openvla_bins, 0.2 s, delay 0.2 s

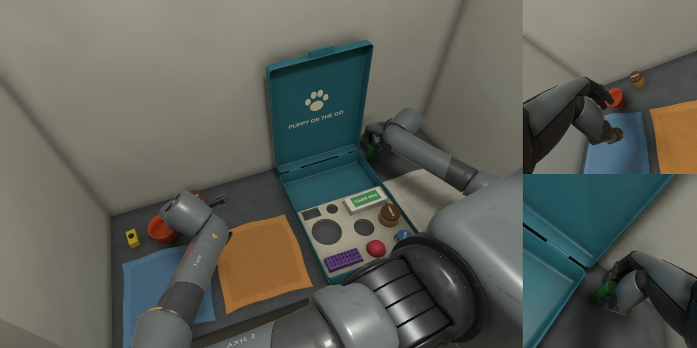R 396 -94 1190, 9 65 76, -31 -71 64, 25, tips 17 25 123, 25 66 125, 6 67 124, -13 40 60. L -191 138 867, 7 65 76, 68 53 -51, 51, tips 17 -13 123, 27 -81 125, 6 -81 124, -13 -40 66. Base. Camera 930, -9 -64 -76

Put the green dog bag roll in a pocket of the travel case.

127 122 119 128 128 128 27 128 128 128 128 128 128 128 127 128 128 128 128 128 128 128 128 128 128 138 128 128 128 128 128 128 128 128 128 128 128 128 128 128 128
